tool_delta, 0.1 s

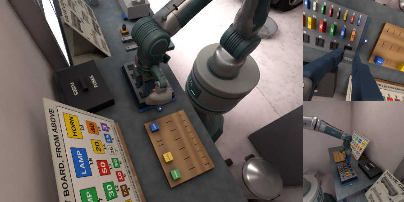R 22 559 345, 1 100 -1, 39 -1 -92, 27. Camera 1524, 6 88 48, 100 -7 0

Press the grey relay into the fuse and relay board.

R501492511501500500489
